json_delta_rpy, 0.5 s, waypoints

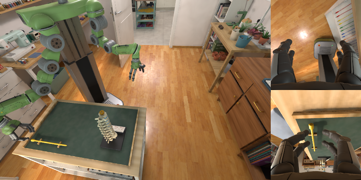R 187 -678 82, 36 21 -91, -50 87 1, 36, tips 19 -26 147, 18 26 147, -18 26 147, -18 -26 146. L 468 195 169, 0 0 -100, 0 -100 0, 126, tips 18 74 147, 18 -74 147, -18 -74 147, -18 74 147. Base. Camera 1034 -457 877, -47 51 -72, 77 63 -6

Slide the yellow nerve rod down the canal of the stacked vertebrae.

{"right": {"position": {"x": 13.9, "y": -4.8, "z": -13.5}, "rotation": {"roll": -0.3, "pitch": 0.0, "yaw": -0.4}, "grip": 0.29, "thumb": {"thumb_x": 0.0, "thumb_y": -0.6, "thumb_z": -0.8}, "index": {"index_x": 0.0, "index_y": 0.0, "index_z": -0.4}, "middle": {"middle_x": 0.0, "middle_y": 0.5, "middle_z": -0.1}, "ring": {"ring_x": 0.0, "ring_y": -0.1, "ring_z": -0.1}}, "left": {"position": {"x": 0.1, "y": -0.1, "z": -0.2}}, "base": {"forward": 0.2, "left": 0.1, "turn_left": 0.0}}
